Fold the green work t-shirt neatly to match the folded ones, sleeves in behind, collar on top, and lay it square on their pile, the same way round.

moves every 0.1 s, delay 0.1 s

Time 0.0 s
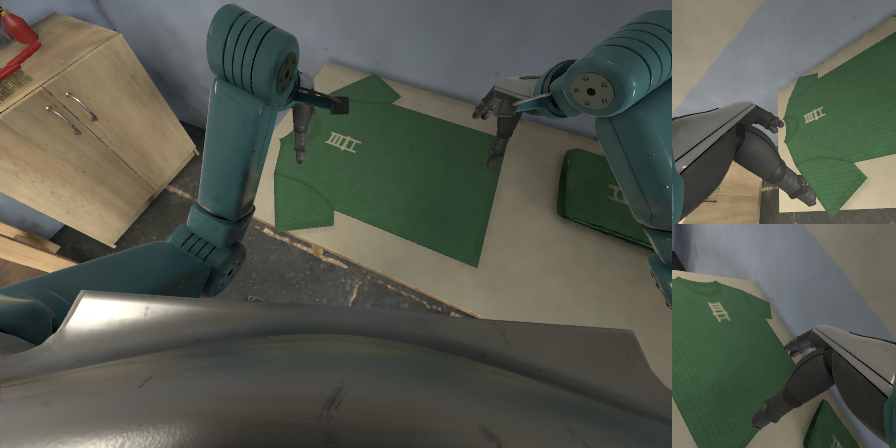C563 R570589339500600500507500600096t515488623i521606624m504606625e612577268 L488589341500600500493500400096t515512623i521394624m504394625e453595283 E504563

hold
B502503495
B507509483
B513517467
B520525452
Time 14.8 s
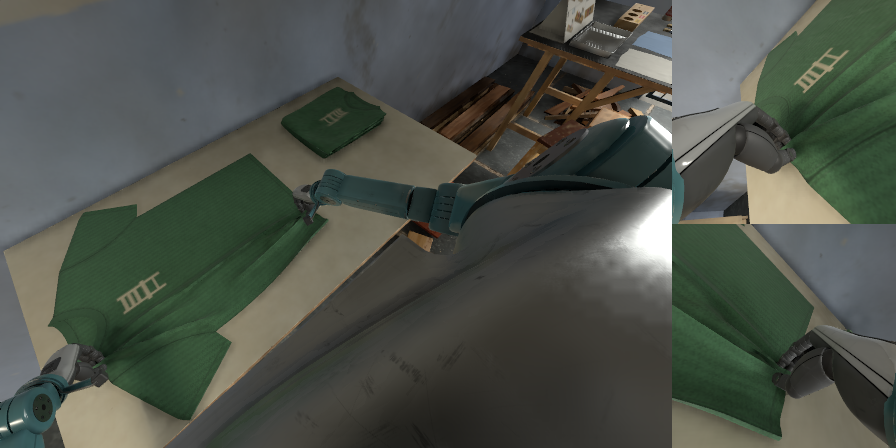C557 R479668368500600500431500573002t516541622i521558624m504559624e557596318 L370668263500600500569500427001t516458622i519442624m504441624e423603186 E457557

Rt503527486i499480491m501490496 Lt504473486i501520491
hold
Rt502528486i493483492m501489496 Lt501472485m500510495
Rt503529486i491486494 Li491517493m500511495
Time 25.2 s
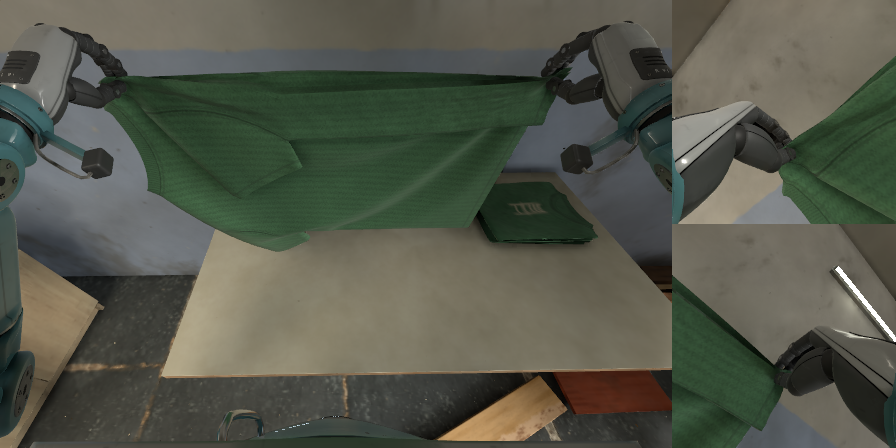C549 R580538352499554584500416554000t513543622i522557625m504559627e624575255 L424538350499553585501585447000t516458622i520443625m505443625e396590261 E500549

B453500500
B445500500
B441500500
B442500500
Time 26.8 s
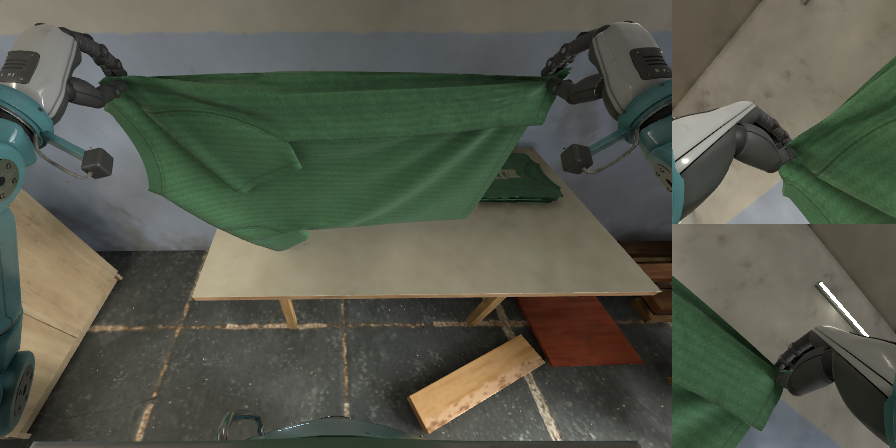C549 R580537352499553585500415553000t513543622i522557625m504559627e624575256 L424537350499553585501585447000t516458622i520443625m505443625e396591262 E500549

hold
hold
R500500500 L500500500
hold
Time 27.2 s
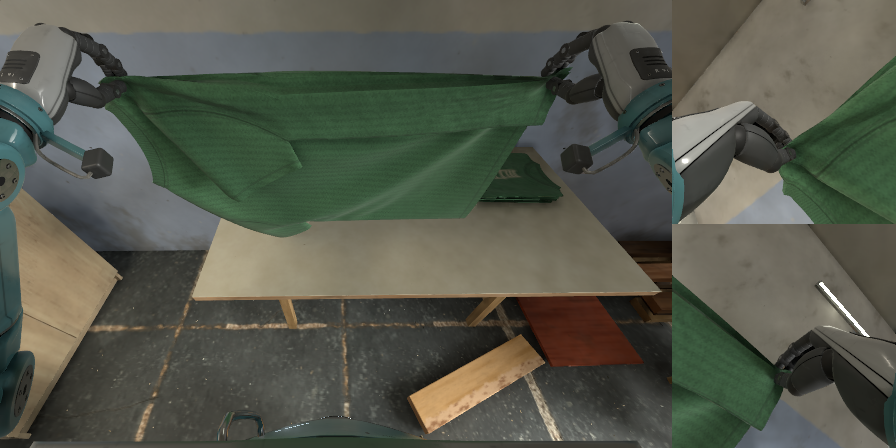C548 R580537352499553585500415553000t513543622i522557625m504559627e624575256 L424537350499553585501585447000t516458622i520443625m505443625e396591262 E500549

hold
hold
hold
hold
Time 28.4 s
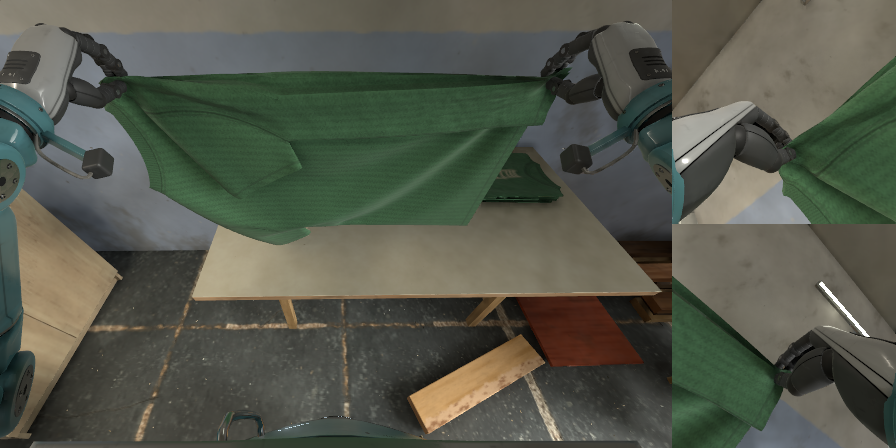C548 R580537352499553585500415553000t513543622i522557625m504559627e624575257 L424537350499553585501585447000t516458622i520443625m505443625e396591262 E500549

hold
hold
hold
hold
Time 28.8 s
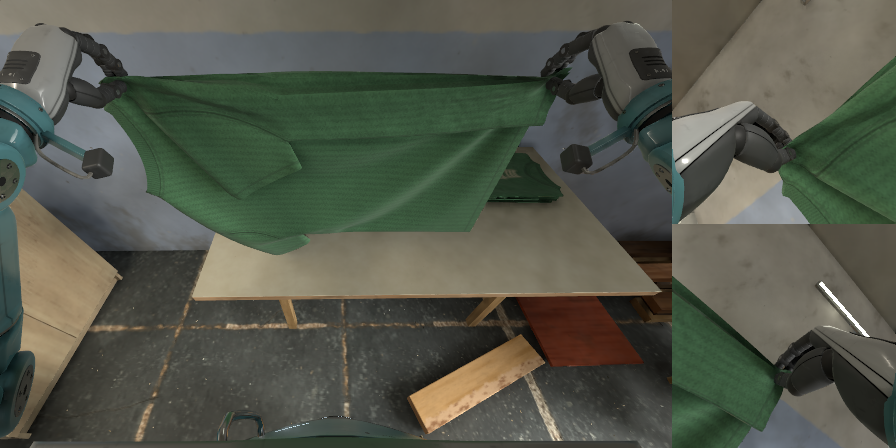C548 R580537352499553585500415553000t513543622i522557625m504559627e624575257 L424537350499553585501585447000t516458622i520443625m505443625e396591262 E500549

hold
hold
hold
hold
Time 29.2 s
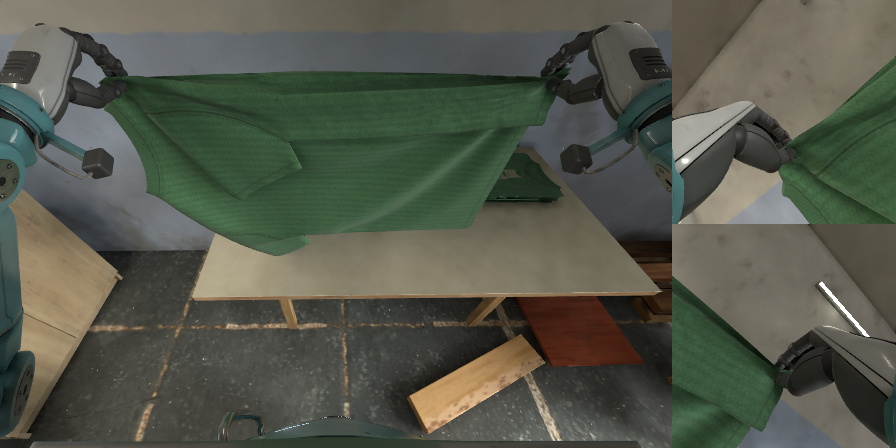C548 R580537352499553585500415553000t513543622i522557625m504559627e624575257 L424537350499553585501585447000t516458622i520443625m505443625e396591262 E500549

hold
hold
hold
hold
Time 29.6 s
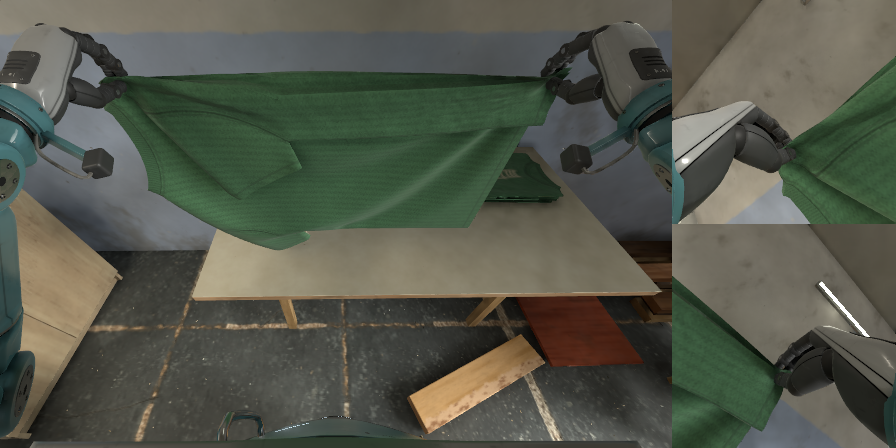C548 R580537352499553585500415553000t513543622i522557625m504559627e624575257 L424537350499553585501585447000t516458622i520443625m505443625e396591262 E500549

hold
hold
hold
hold
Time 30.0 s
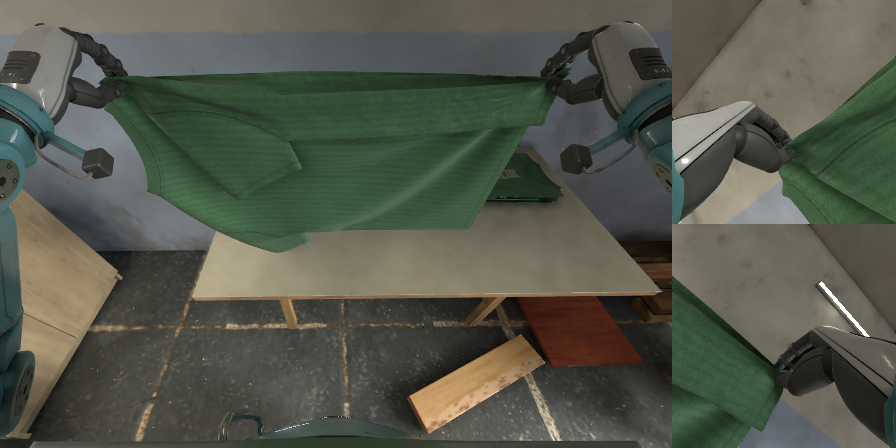C548 R580537352499553585500415553000t513543622i522557625m504559627e624575257 L424537350499553585501585447000t516458622i520443625m505443625e396591262 E500549

hold
hold
R504502499 L504502500
R508504498 L508504499
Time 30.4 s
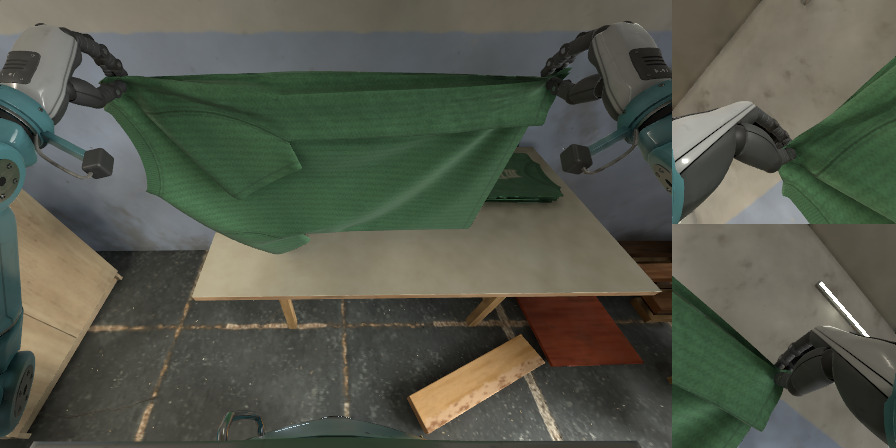C548 R580537352499553585500415553000t513543622i522557625m504559627e624575256 L424537350499553585501585447000t516458622i520443625m505443625e396591262 E500549

R511506498 L510506499
R511506498 L510506499
R511506498 L511507499
R512507499 L511507500
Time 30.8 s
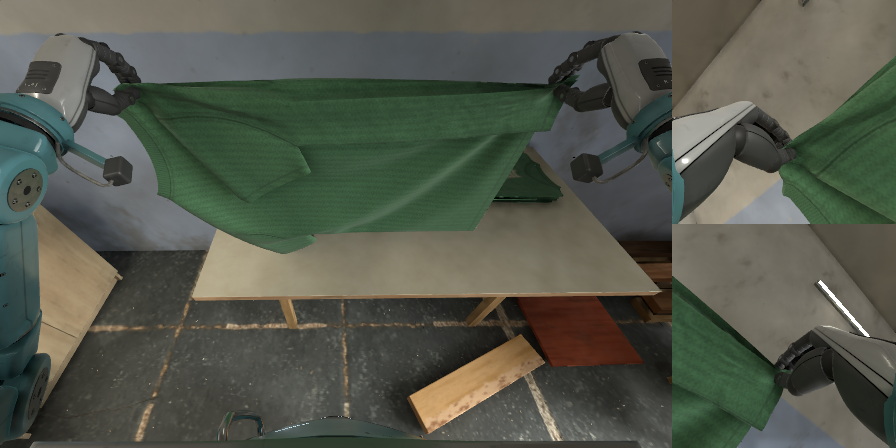C548 R585540351499553585499415553000t513543622i522557625m504559627e626575250 L429540349499553585501585447000t516458622i520443625m505443625e400593263 E500549

R513508499500501500500 L512507500500501500500
R513508499 L512508499
R512508499 L512509499
R513509499 L512509500
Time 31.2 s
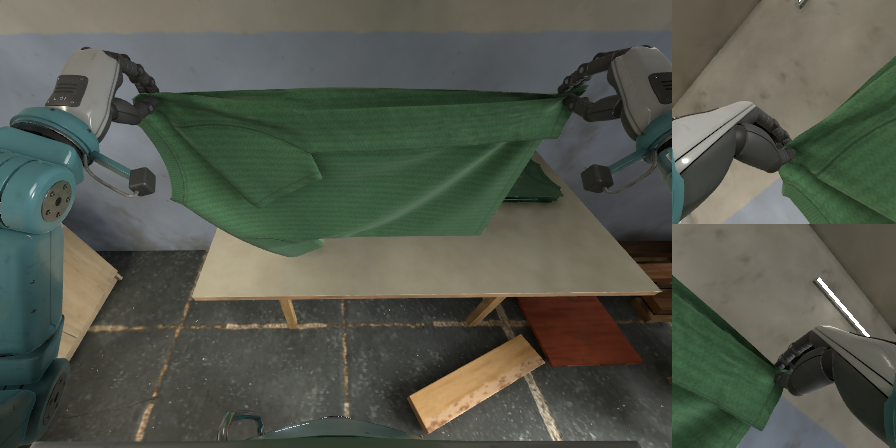C548 R590543350500553585500415553000t513543622i522557625m504559627e627576245 L434544349500553585501585447000t516458622i520443625m505443625e404596262 E500549

R514510499 L512509500
R513510500 L512510500
R513509500 L512510501
R513510502 L513510502499500500500
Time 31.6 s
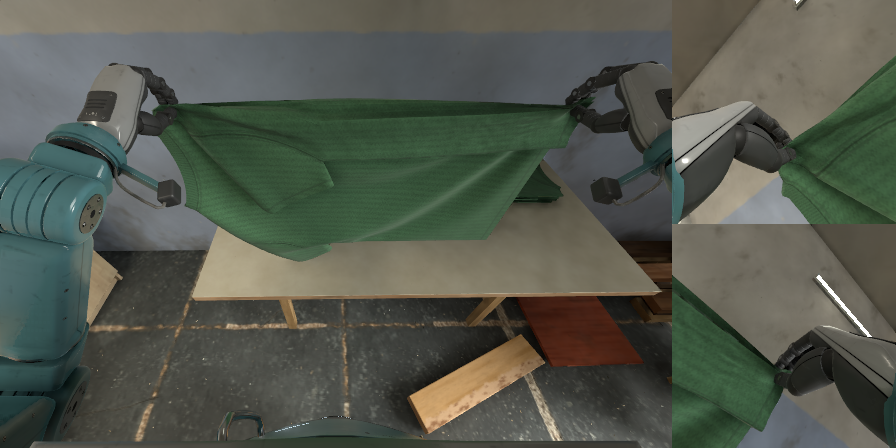C548 R594547350499553585500415553000t513543622i522557625m504559627e627577241 L439547349500553585500585447000t516458622i520443625m505443625e407599262 E500549

R514511506499501500500 L514510506
R514511510 L513511511498500501500
R513511513498500500500 L511511514
R510511516498500500500 L508511516498500500500
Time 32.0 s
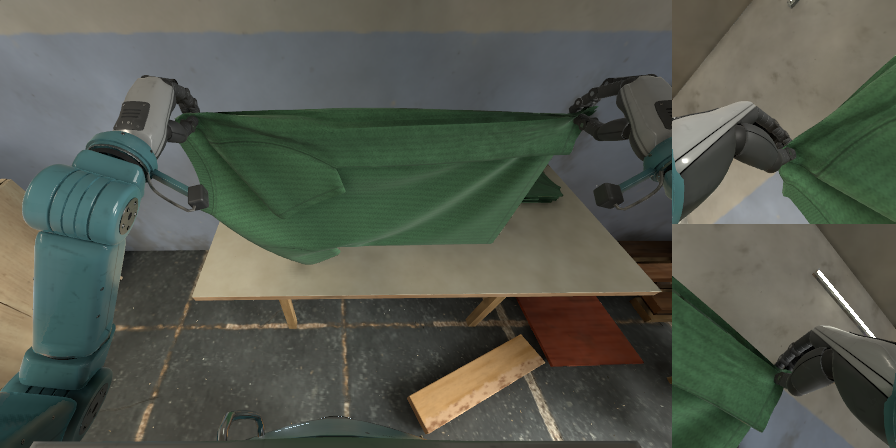C548 R601552354500555584500416555000t513543622i522557625m504559627e627577239 L445553353500555584500584445000t516458622i520443625m505443625e414601263 E500549

R505510517498500500500 L504511516498500500500
R502511517498500500500 L501511517497500500500
R500511517497500500500 L500511518497500500500
R500511518497500500500 L499511519497500500500
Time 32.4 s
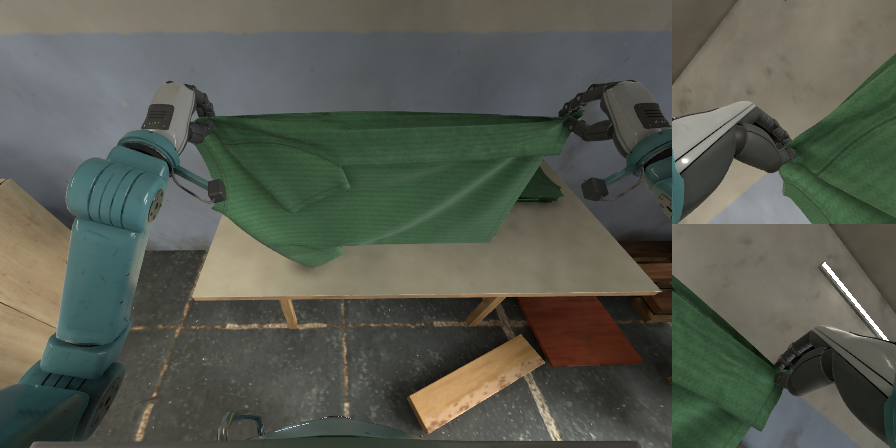C548 R602557361500558582500418558000t513543622i522557625m504559627e626576245 L447557361500558581500581442000t516458622i520443625m505443625e416601266 E500549

R500511520497500500500 L499511520498500500500
R500512520497500500500 L499511520498500500500
R500512520 L499512519497500500500
R500512519498500500500 L500513519497500500500
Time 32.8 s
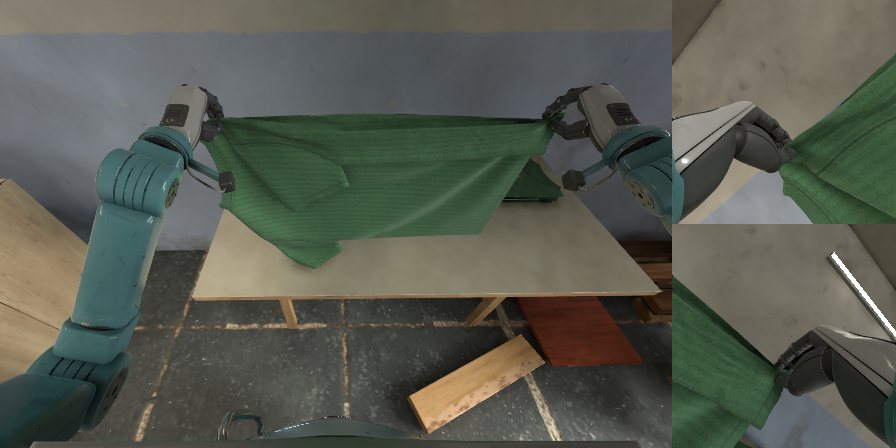C548 R602562370500561579500421561000t513543622i522557625m504559627e624577252 L446563369500561579500579439000t516458622i520443625m505443625e417600269 E500549

R501512518497500500500 L500512518498500500500
R501513518497500500500 L499513518498500500500
R500513518497500500500 L499513518497500500500
R500513517 L499513518497500500500
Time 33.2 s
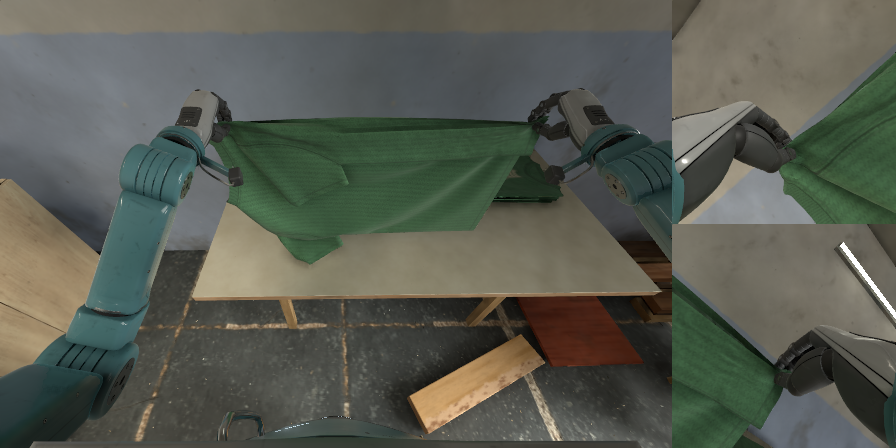C548 R602568378500564577500423564000t513543622i522557625m504559627e621577258 L446568377500564577500577436000t516458622i520443625m505443625e419599272 E500549

R500513517498500500500 L499513517497500500500
R501514517497500500500 L500514516
R500514517497500500500 L500513517498500500500
R500513516498500500500 L500514517497500500500
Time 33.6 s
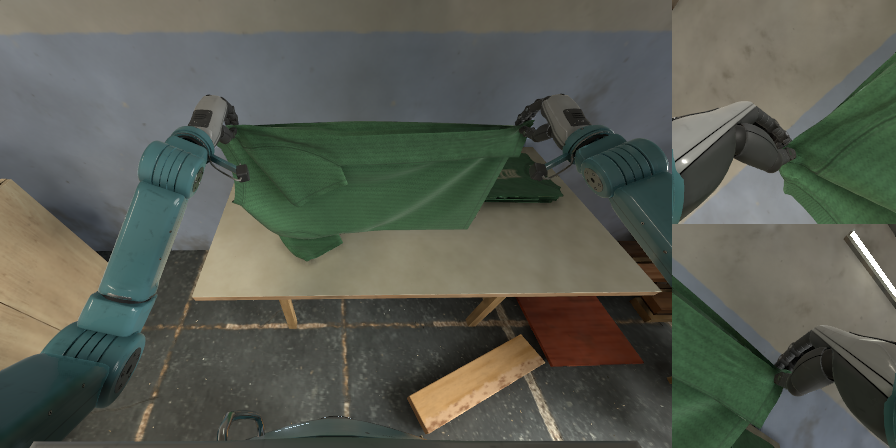C548 R602574385500567574500426567000t513543622i522557625m504559627e618577264 L447574384500567574500574433000t516458622i520443625m505443625e421597275 E500549

R500513516498500500500 L499513516
R501513515497500500500t507530484 L499513515498500499500
R501513515 L499513515497500499500
R501513515498500499500 L500512515
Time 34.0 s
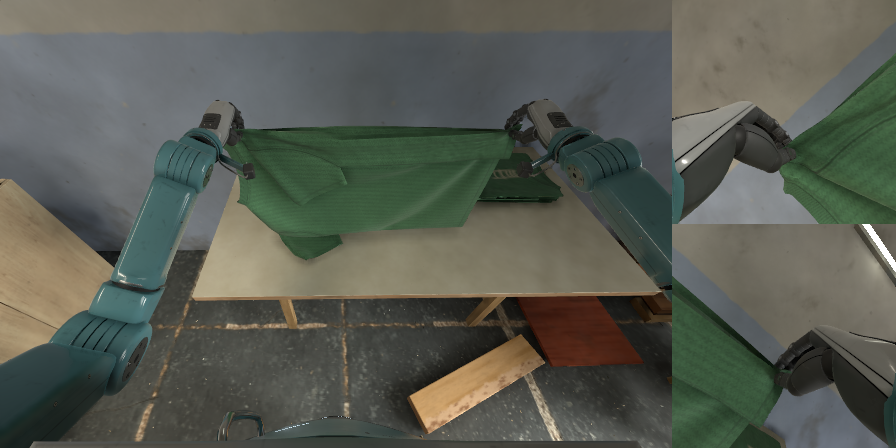C548 R602580391500570572500428570000t513543622i522556625m504559627e615577270 L446580391500570571500571430000t516458622i520443625m505443625e423595278 E500549

R500513514498500500500 L500513514498500501500
R500513513497501500500 L500513513498500501500
R500512513 L499512513498500500500
R500512513498500500500 L499512512498500500500
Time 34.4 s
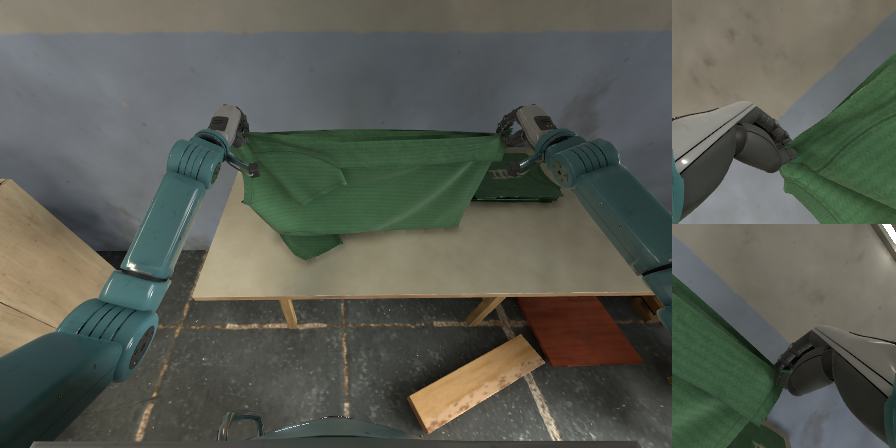C548 R602586397500572569500431572000t512543622i522556625m504559627e611576275 L446586396500572569500569428000t516458622i520443625m505443625e425593281 E500549

R501512512498500500500 L500511512498500500500
R501511511498500500500 L500511511498500500500
R501511510498500500500 L499511510498500500500
R500510510498500500500 L499511510
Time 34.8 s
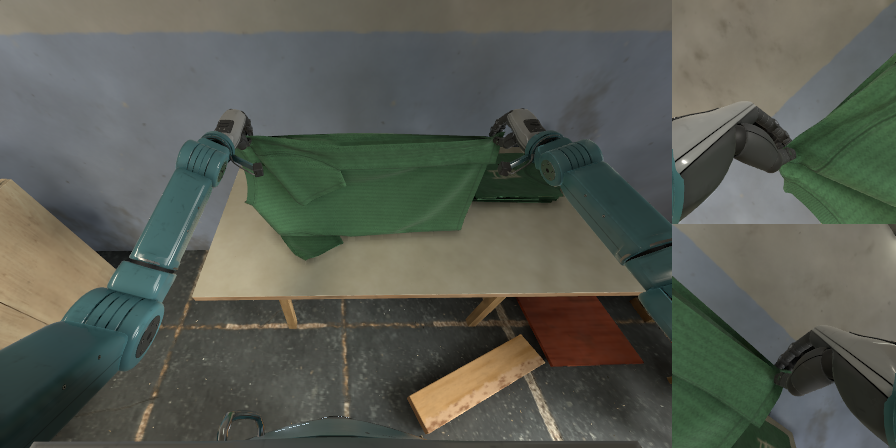C548 R603591402500574567500433574000t512543622i522556625m504559627e608574280 L446591401500574567500567426000t516458622i520443625m505443625e427591284 E500549

R500510510 L500510509499500500500
R500510509499500500500 L500509509498500500500
R500510508498500500500 L500509508
R500509507 L500509507499500500500
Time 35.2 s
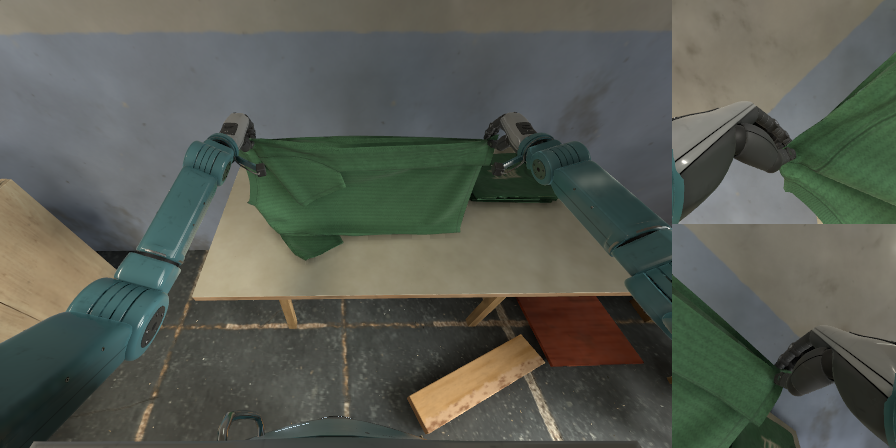C548 R602595406500576565500435576000t512542622i522556625m504559627e605571285 L446595405500576565500565424000t516458622i520443625m505443625e428589286 E500549

R500507507499500500500 L499508507499500500500
R501506506499500500500 L499507506
R501504504 L500504504499500500500
L500501501
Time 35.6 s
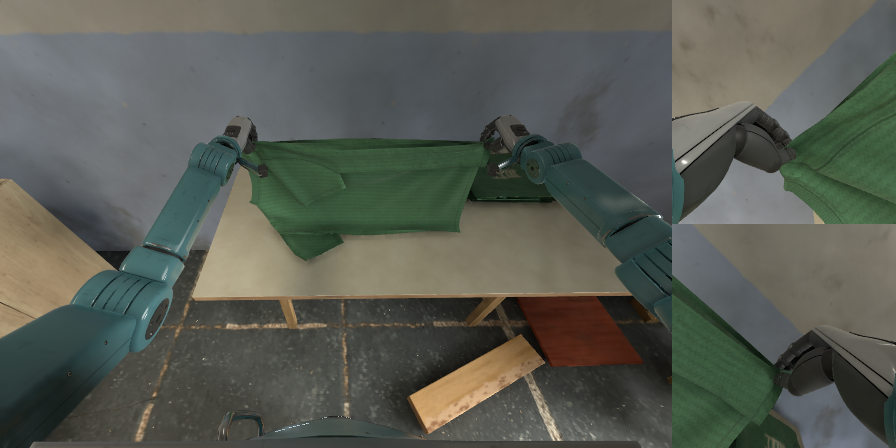C548 R602598408500576565500435576000t512542622i522556625m504559627e603568288 L446598407500577564500564423000t516458622i520443625m505443625e430587288 E500549

hold
hold
hold
hold
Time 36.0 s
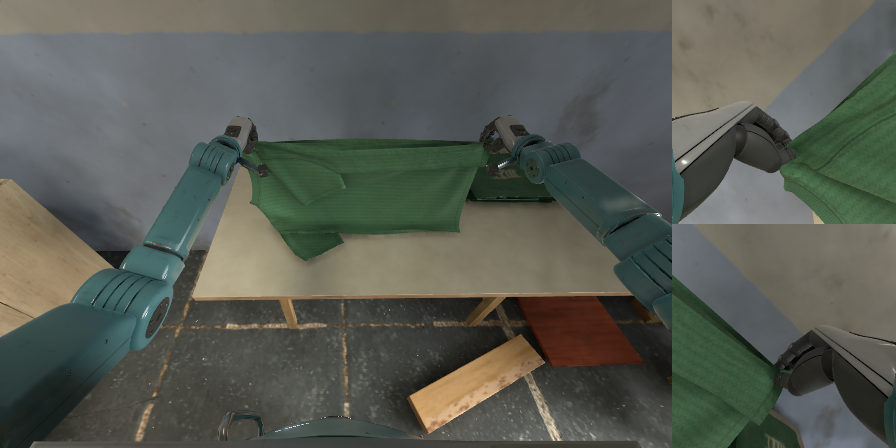C548 R602598409500576565500435576000t512542622i522556625m504559627e603568288 L446598407500577564500564423000t516458622i520443625m505443625e430587288 E500549

hold
hold
hold
hold
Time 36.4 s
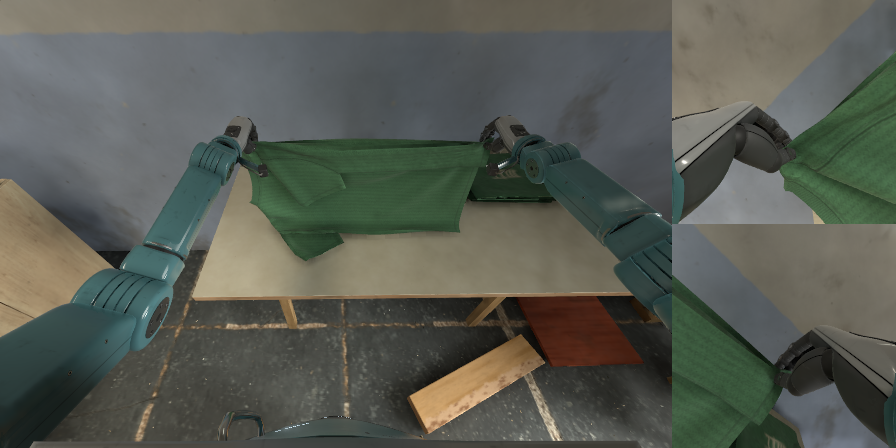C548 R602598409500576565500435576000t512542622i522556625m504559627e603568288 L446598407500577564500564423000t516458622i520443625m505443625e430587288 E500549

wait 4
R500500499
B501500500
R500500498 L499500498 B502500500
R500500497 L499500497 B503499500
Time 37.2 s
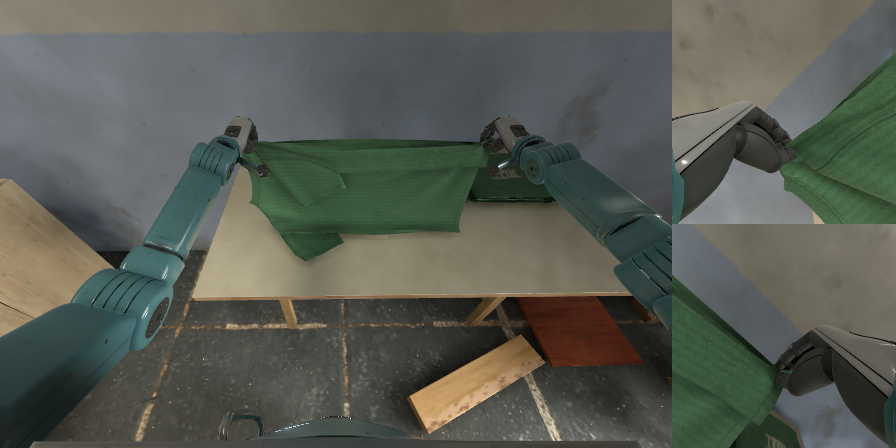C548 R602598408500576565500435576000t512542622i522556625m504559627e603569288 L446598407500577564500564423000t516458622i520443625m505443625e429588288 E500549

R499500496 L499500496 B503499500
R499500495 L499500496 B504499500
R499500495 L498500495 B505499500
R499500494 L498501494 B506499500
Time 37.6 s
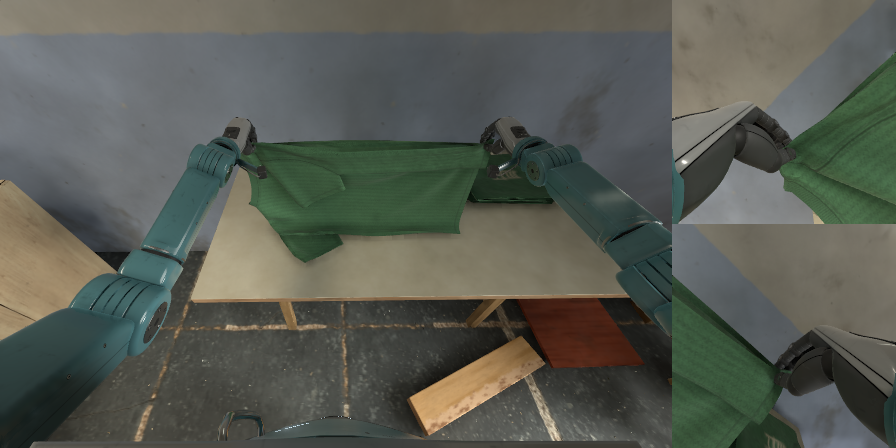C548 R602598406500576565500435576000t512542622i522556625m504559627e604571285 L446598405500577564500564423000t516458622i520443625m505443625e429589287 E500549

R499500493 L498500493e494504494 B507499500
R499500491 L498500491e493505494 B508499500
R498500491 L498500490e494506493 B509498500
R498500491 L498500490e495506492 B509498500
